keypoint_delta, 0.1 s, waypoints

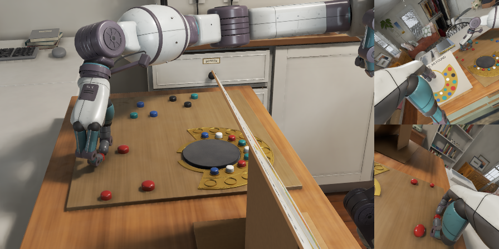R -197 463 824, 0 100 0, -22 -1 -98, 4, tips 24 38 133, 27 72 136, 9 53 89. L 283 158 525, 0 100 0, 99 0 13, 119, tips 21 14 152, 30 -130 154, 6 -130 154. Base. Camera 479, -1 43 90, 100 2 0

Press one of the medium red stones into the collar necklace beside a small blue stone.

R506489504500501494502500503t501504499i501494497m500500498 L500500500 B500500500
